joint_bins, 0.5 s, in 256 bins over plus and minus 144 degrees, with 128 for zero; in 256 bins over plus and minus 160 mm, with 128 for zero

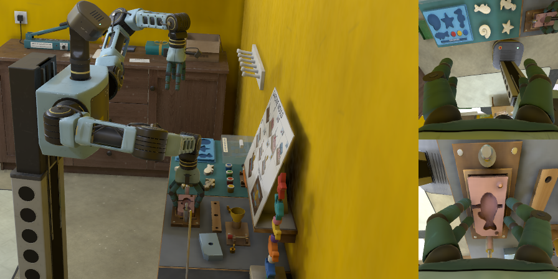R joints 91 15 -111 95 -91 69 -106, 419 -3 40, 0 0 -100, 99 11 0, 56, tips 19 -36 130, 19 37 131, -19 37 131, -19 -36 131. L joints 11 123 22 122 -45 97 -52, 316 292 371, 0 0 -100, 0 -100 0, 112, tips 19 66 131, 19 -66 131, -19 -66 131, -19 66 131. Torso joints 668. Base. Camera 639 -1681 1011, -8 91 -40, 99 12 6

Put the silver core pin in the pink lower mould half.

132 133 128 130 129 129 164 153 128 126 129 128 130 128 128 130 128 128 125 128 128 128 128 128 128 128 128 255 128 128 128 128 128 128 128 128 128 128 128 128 127 128 128 128
